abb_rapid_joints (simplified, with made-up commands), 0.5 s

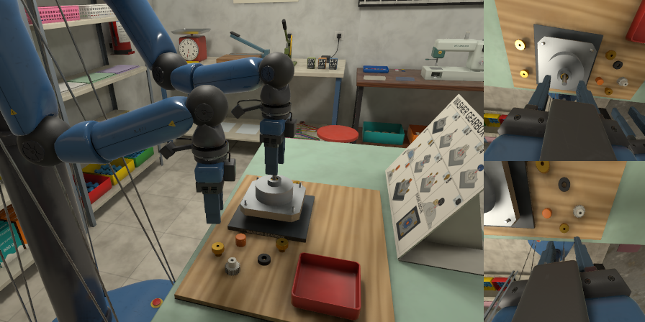R joints -4 1 107 0 -109 0, 435 -188 968, 0 0 -100, 8 -100 0, 38. L joints -27 29 73 0 -102 14, 551 -22 998, 0 0 -100, -22 -98 0, 52. Torso joints 825. Base. Camera 577 -752 1367, -13 89 -44, 99 13 -3
T_ROB_R: MoveAbsJ [-4.5,1.0,107.4,-0.1,-108.5,0.1], v10, fine, tool0;
T_ROB_R: g_MoveTo 37.8;
T_ROB_L: MoveAbsJ [-26.8,29.2,73.0,-0.1,-102.1,14.3], v10, fine, tool0;
T_ROB_L: g_MoveTo 52.2;
Set_torso [824.9];
Set_base [0.0,0.0,0.0];

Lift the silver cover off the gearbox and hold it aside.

T_ROB_L: MoveAbsJ [-27.0,28.7,66.5,-0.2,-94.8,14.5], v100, fine, tool0;
T_ROB_L: g_MoveTo 12.2;
Set_base [0.0,-0.1,0.0];
